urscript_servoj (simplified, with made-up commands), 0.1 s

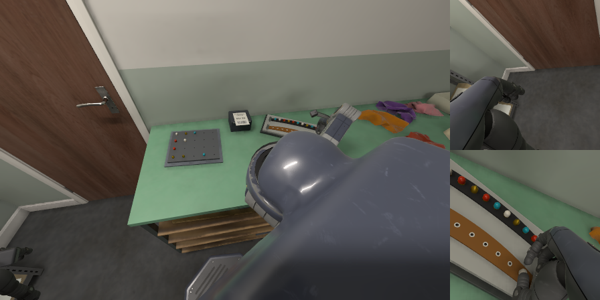R joints 95 56 -3 46 17 -68 -24, 93 -838 49, 0 0 -100, 33 -94 0, 6, tips 18 32 105, 19 60 106, 7 45 64, -10 42 57, -22 42 52. L joints 60 54 -67 124 40 -98 38, 442 219 151, 0 0 -100, -100 0 0, 96, tips 15 12 123, 21 -106 124, 4 -106 125, -13 -107 122, -28 -104 102. Torso joints 559. Base. Head -50 48. Camera 82 -62 598, 43 -51 -75, -76 -65 0
right: servoj([1.6668, 0.9768, -0.0501, 0.8087, 0.2975, -1.1904, -0.4195])
right: rq_move(240)
right: set_thumb([0.018, 0.032, 0.105])
right: set_index([0.019, 0.060, 0.106])
right: set_middle([0.007, 0.045, 0.064])
right: set_ring([-0.010, 0.042, 0.057])
right: set_little([-0.022, 0.042, 0.052])
left: servoj([1.0503, 0.9399, -1.1743, 2.1561, 0.6951, -1.7152, 0.6573])
left: rq_move(0)
left: set_thumb([0.015, 0.012, 0.123])
left: set_index([0.021, -0.106, 0.124])
left: set_middle([0.004, -0.106, 0.125])
left: set_ring([-0.013, -0.107, 0.122])
left: set_little([-0.028, -0.104, 0.102])
set_torso([0.559])
set_base([0.000, 0.000, 0.0000])
set_head([-0.8672, 0.8412])

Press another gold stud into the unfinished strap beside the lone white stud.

right: servoj([1.6308, 0.8618, -0.0619, 1.0508, 0.2915, -1.3134, -0.3833])
right: set_thumb([0.018, 0.032, 0.106])
right: set_index([0.018, 0.062, 0.108])
right: set_middle([0.007, 0.044, 0.069])
right: set_ring([-0.010, 0.040, 0.063])
right: set_little([-0.021, 0.040, 0.057])
left: servoj([1.0510, 0.9379, -1.1767, 2.1561, 0.6932, -1.7136, 0.6571])
set_base([0.000, 0.000, 0.0001])
set_head([-0.8652, 0.8412])
